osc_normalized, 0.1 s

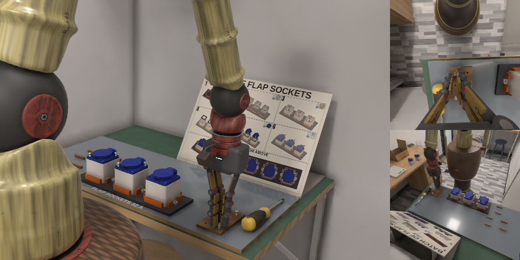R 508 -41 46, 0 0 -100, -1 100 0, 8. Camera -309 -507 559, 79 53 -31, 57 -82 5

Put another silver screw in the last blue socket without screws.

[0.000, 0.000, 0.044, 0.000, 0.000, 0.000, 0.92]
